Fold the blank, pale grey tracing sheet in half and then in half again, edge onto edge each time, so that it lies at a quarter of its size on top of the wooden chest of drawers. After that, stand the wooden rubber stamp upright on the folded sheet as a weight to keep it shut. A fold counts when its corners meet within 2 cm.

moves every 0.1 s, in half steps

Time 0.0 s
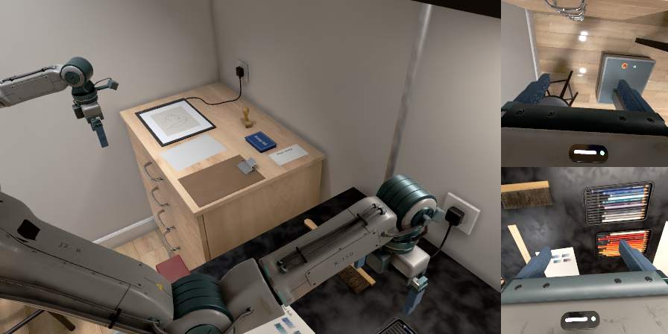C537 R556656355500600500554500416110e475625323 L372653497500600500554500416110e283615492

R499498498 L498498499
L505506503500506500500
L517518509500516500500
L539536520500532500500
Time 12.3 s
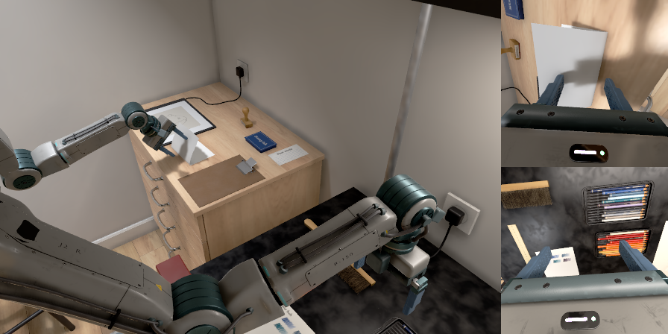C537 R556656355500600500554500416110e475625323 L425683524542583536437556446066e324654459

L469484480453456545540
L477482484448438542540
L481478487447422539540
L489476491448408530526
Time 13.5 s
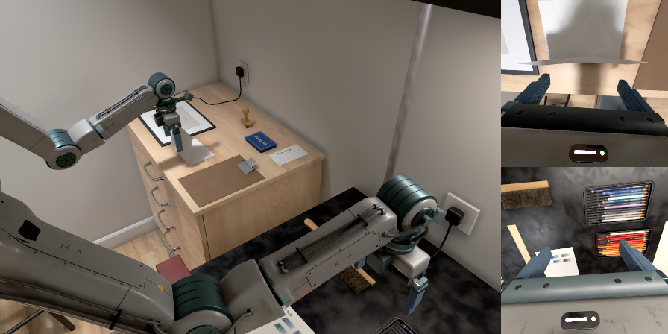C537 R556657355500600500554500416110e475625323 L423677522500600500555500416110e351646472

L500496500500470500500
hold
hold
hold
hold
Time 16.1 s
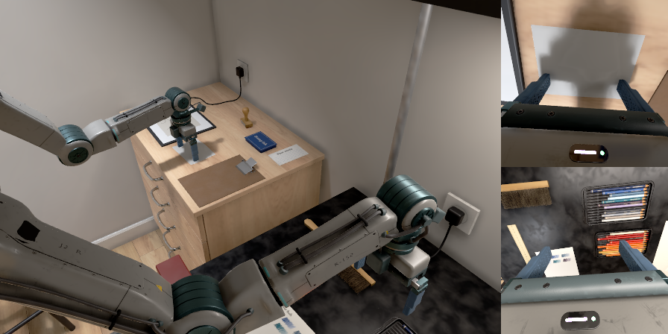C537 R556656355500600500554500416110e475625323 L432693529500600500559500420110e361643472

L498506499500500500490
hold
L498506501500500500490
L498506499500500500490
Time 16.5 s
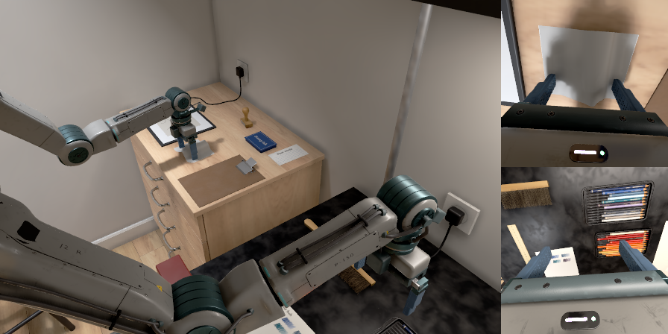C537 R556656355500600500554500416110e475625323 L432693529501600500559500419091e361643472

L496506499500500500490
L496506501500500500490
L496506501500500500490
hold
L496506499500500500490
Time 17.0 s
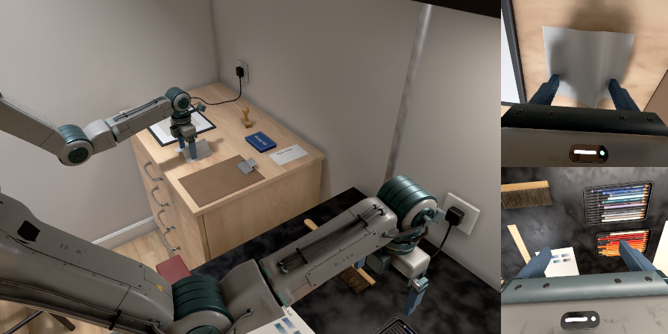C537 R556656355500600500554500416110e475625323 L432693529501600500559500419081e361643472

L496506499500500500490
L498506499500500500490
L496506499500500500490
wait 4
L496506499498500501490
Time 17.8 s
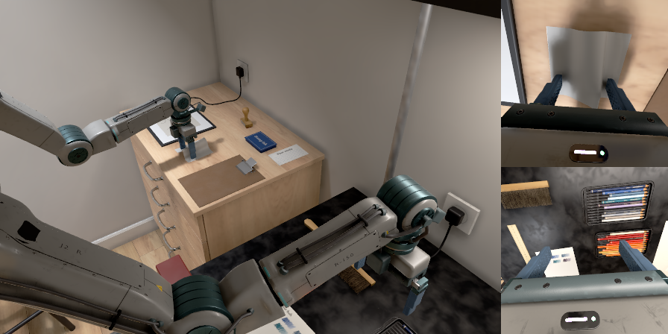C537 R556656355500600500554500416110e475625323 L432693529501600501559500419071e361643472

L496506499498500501490
L496506499498500501490
L498506499500500500490
L498506499500500500490
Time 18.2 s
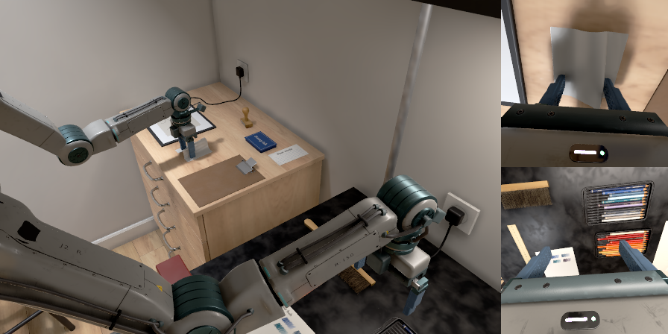C537 R556656355500600500554500416110e475625323 L432693529500600500559500419055e361643472

hold
L496506499500500500490
L496506499500500500490
L496506499500500500490
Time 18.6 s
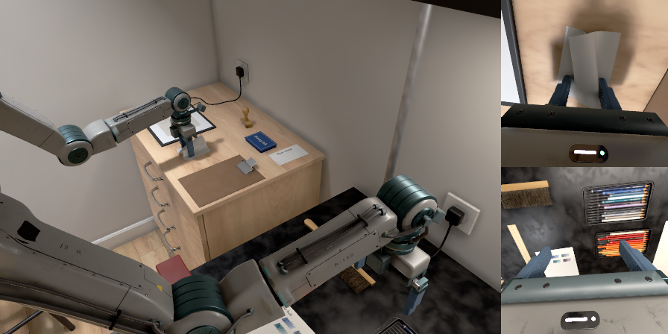C537 R556656355500600500554500416110e475625323 L432693529501600501559500419037e361643472

L496506499498500501490
L498506499498500501490
hold
L498506499500500500497
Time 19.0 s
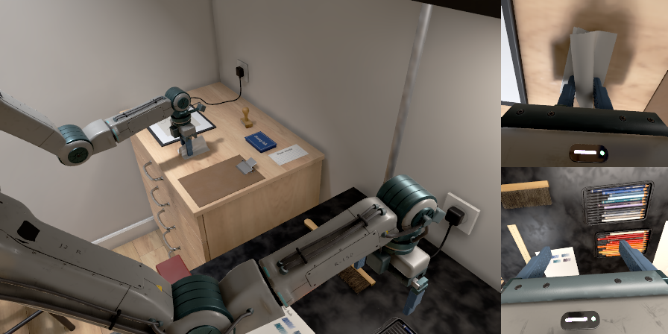C537 R556656355500600500554500416110e475625323 L432693529500600500559500419024e361643472

hold
L498506499498500501490
L497504497
L498502499498498501492
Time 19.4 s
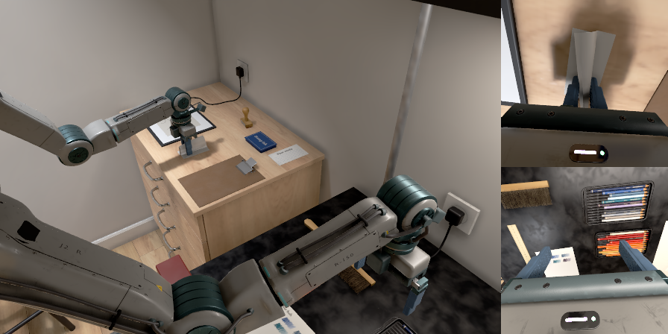C537 R556656355500600500554500416110e475625323 L432693529500600500559500419007e361643472

L498500499500498500493
L498496499500500500495
L498492499
L498486499
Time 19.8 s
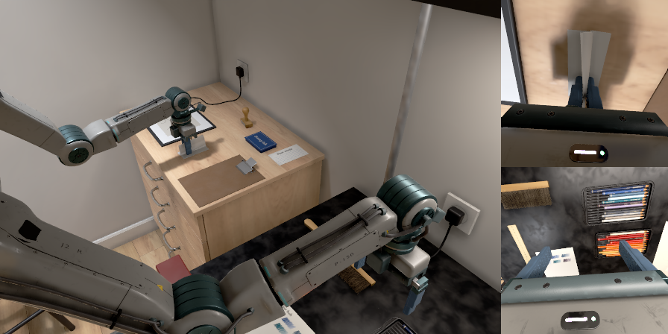C537 R556656355500600500554500416110e475625323 L432693529500600500559500419002e361643472

L498476499
L498466499
L498460499
L498460501
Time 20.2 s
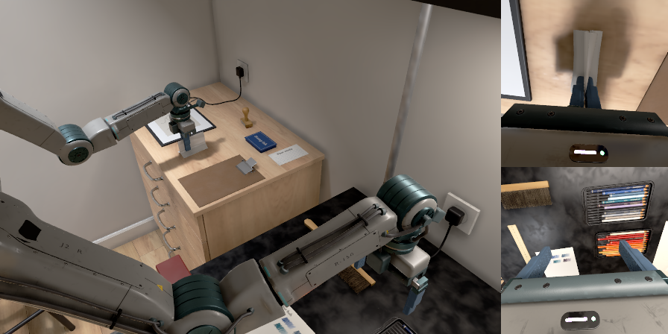C537 R556656355500600500554500416110e475625323 L432688529500600500559500419002e361643472

L498468501
L498476501
L498484499
hold
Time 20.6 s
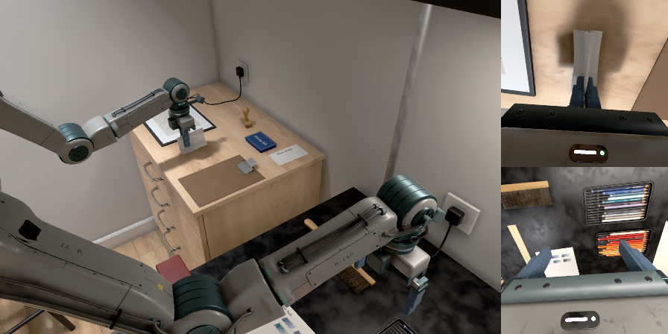C537 R556656355500600500554500416110e475625323 L432685529500600500559500419002e361642473

hold
hold
hold
L504494493483500486500
L511488482465500475500
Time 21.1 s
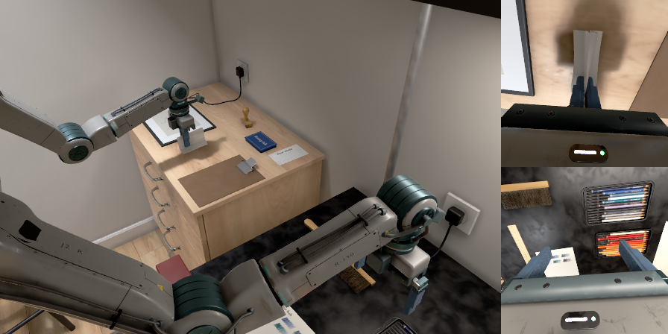C537 R556657355500600500554500416110e475625323 L432684528503600497559496419002e360642474

L517484474452498464500
L523482466444498460500
L526486461441500457500
L527490459441500457500
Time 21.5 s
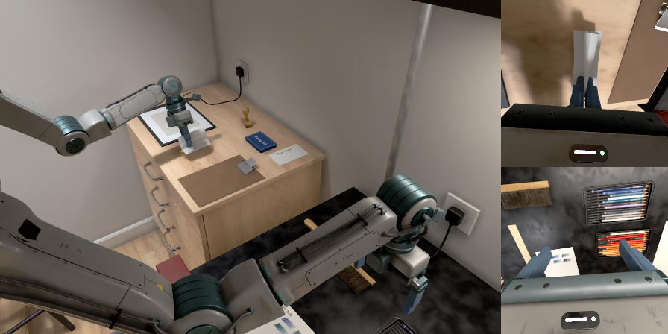C537 R556656355500600500554500416110e475625323 L436683523523592468554461426002e356640480

L526494461441500457500
L525498464444498458500
L519504472446498460500
L513508481451498462500
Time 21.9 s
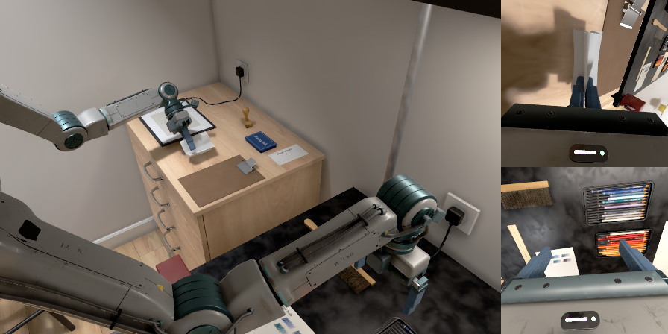C537 R556656355500600500554500416110e475625323 L440683518541571443542430443002e354638483

L503510495465500473500
L492510509478500483500
L481512520
L477512528
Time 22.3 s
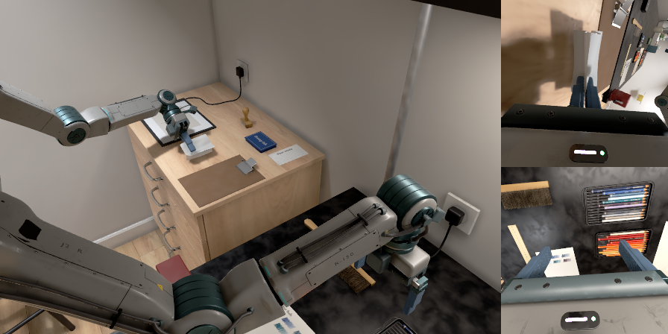C537 R556656356500600500554500416110e475625323 L439685519548559435535419452002e355635486

L472512533
L473512535
L473512535505500503500
L474512533510500505500
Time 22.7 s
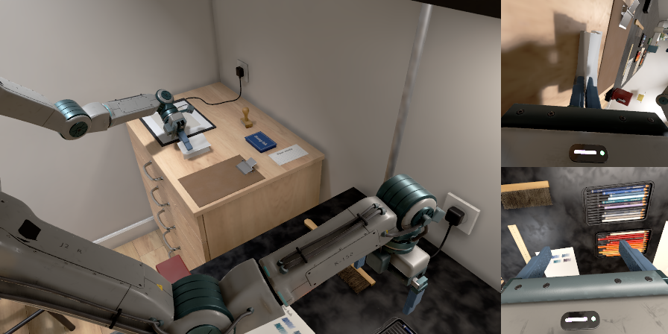C537 R556656355500600500554500416110e475625323 L435688525548560435535420452002e356631489

L475512528513500509500
L476510526513500509500
L482506522511500509500
L486504517511500507510
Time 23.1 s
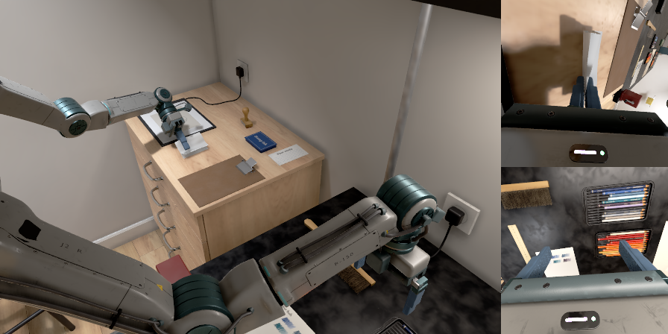C537 R556656355500600500554500416110e475625323 L431690529545566440539425447002e356630491

L495494504
L503484491503500503525
L508474483
L509472481500500500531
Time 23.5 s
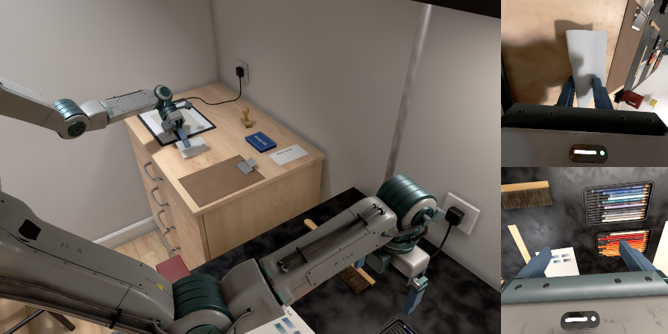C537 R556656355500600500554500416110e475625323 L432688528543568441540427445037e355631490

L505472488
L499474496500500500519
L487476514
L477482528
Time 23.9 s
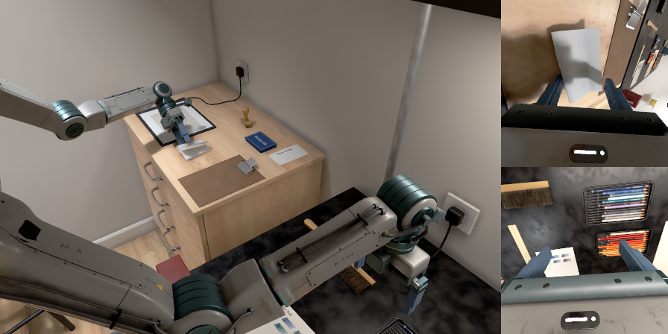C537 R556656355500600500554500416110e475625323 L432684529543568441541427445066e353632490

L470488538507500504500
L468492541516500512500
L468492539531506520500
L469490536543516527500
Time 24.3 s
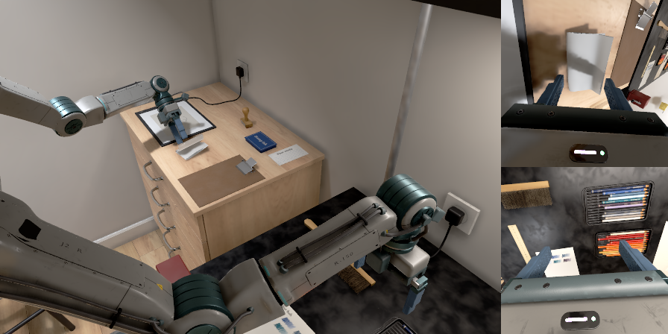C537 R556656356500600500554500416110e475625323 L427683535538576447544435438066e351630492

L471488529553530532500
L476484524560544532500
L482482518563560529500
L486480515565576523500
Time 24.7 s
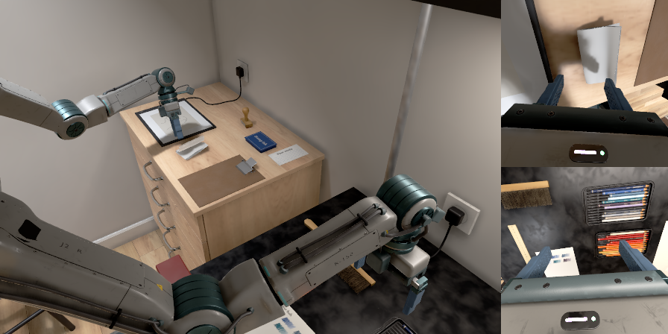C537 R556656355500600500554500416110e475625323 L424682539513594469534466412066e354632490

L492478509560592513500
L495478506554604507500
L499478502542610500500
L500482500530612497500
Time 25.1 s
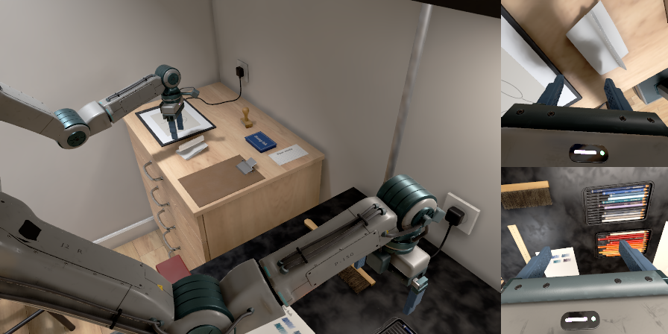C537 R556656355500600500554500416110e475625323 L423679540500600494481494402066e356636484

L504486499517612495500
L503492495510608497500
L503494495504596499500
L501496496502580499500
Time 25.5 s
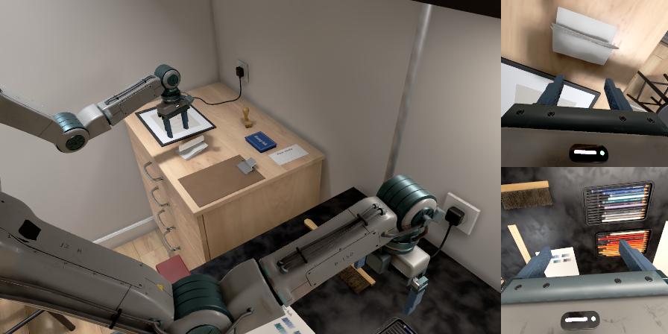C537 R556656355500600500554500416110e475625323 L424677540500600500432500427066e355638482

L501494496500554500500
L499496498500530500500
L499496498
hold
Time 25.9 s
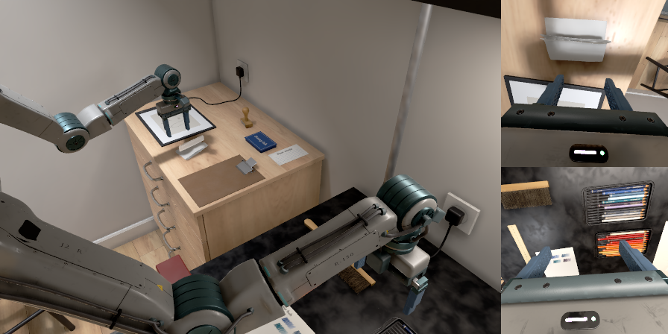C537 R556656355500600500554500416110e475625323 L424677539500600500420500440066e356638482

hold
hold
L514498492500498500500
L533502484500496500500
L548506473500494500500
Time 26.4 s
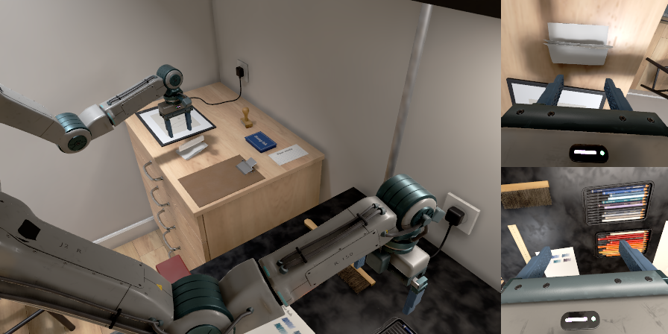C537 R556656355500600500554500416110e475625323 L427677538500600500420500440066e358638481

L555514467500494500500
L551522462
L543530460
L533538463
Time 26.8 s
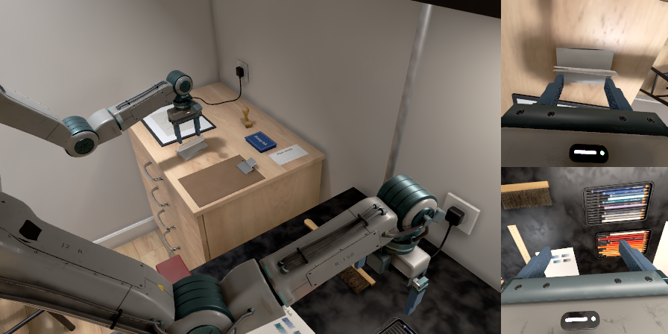C537 R556657355500600500554500416110e475625323 L435681533500600500422499438066e365639477

L524542468
L517544474
L513542480
L509538487499498498497
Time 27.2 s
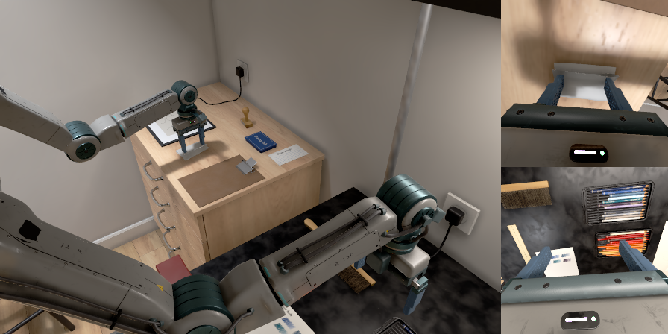C537 R556656355500600500554500416110e475625323 L438689529500600500422499438066e367640472

L504534493
L501528496
L498524499500500500508
hold
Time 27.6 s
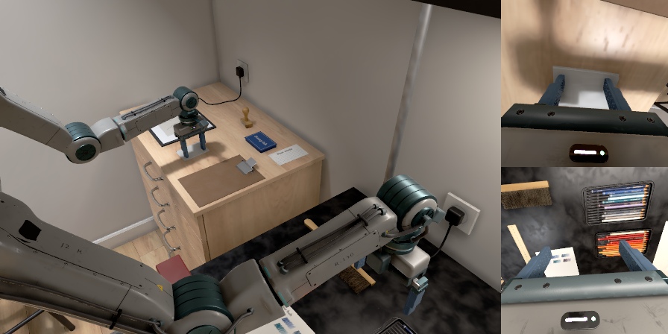C537 R556656355500600500554500416110e475625323 L438693528500600499422500437063e368641471

L498508501
hold
hold
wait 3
L495486504
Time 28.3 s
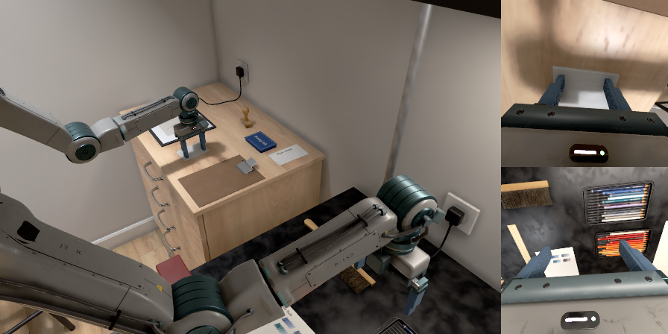C537 R556656355500600500554500416110e475625323 L438693528500600500422500437063e368641471

L493466506
L489440512
L486418517
L487396527501494496500
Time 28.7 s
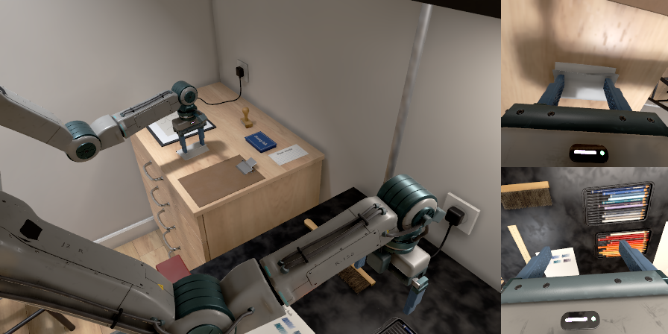C537 R556657356500600500554500416110e475625323 L437687530500600499422500437064e367640473

L496384537501484489500
L517394545500468479500
L538416551497454470500
L557438552497444463500
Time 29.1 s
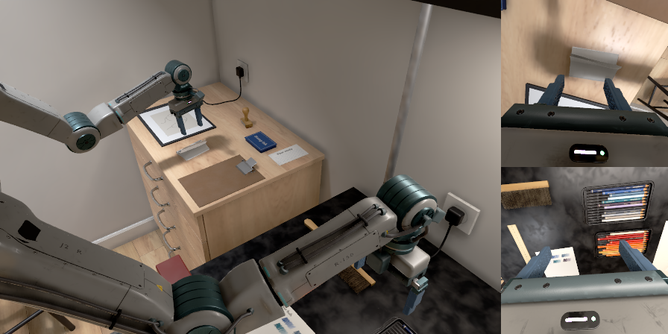C537 R556656355500600500554500416110e475625323 L439671536509600500431506428064e366636480

L563450552496438459500
L569456550498436457500
L568458553498436457500
L568460553498436457500
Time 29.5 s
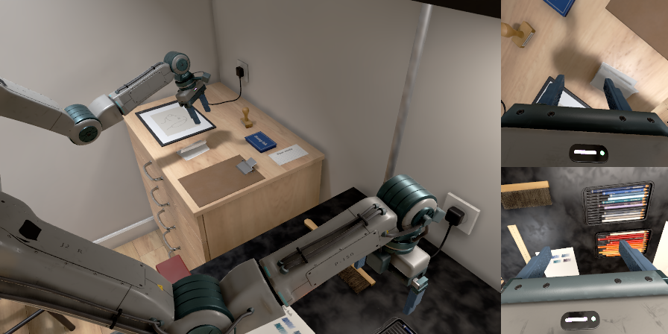C537 R556656355500600500554500416110e475625323 L450664544529595505462517409064e366632484

L566458555498436457500
L566460555498436457500
L566460555498436457500
L566458554498436457500
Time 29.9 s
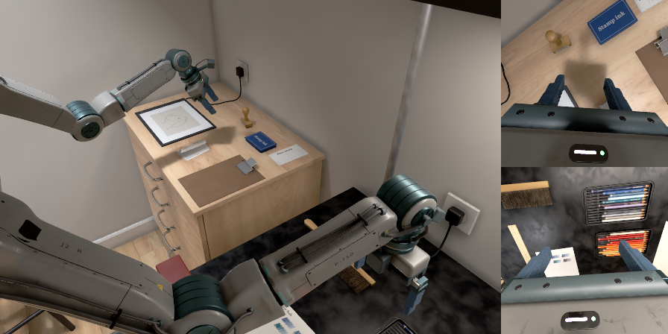C537 R556656355500600500554500416110e475625323 L460658553546587518500520402064e368630485

L564456554498436457500
L563456557500436458500
L561456557500436458500
L561458557500436458500
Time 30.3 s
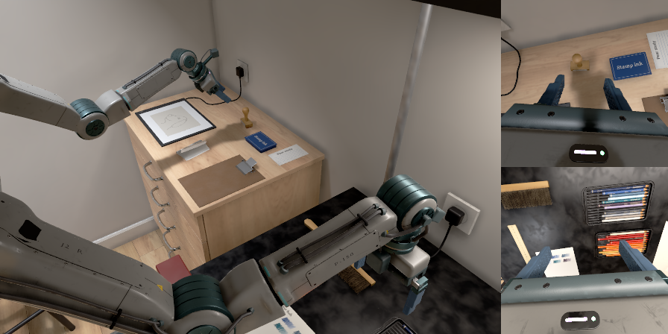C537 R556656355500600500554500416110e475625323 L471652562556575535537515408064e373629484

L558458556498438459500
L550462548499444463500
L541466540499454469500
L526478526500470479500
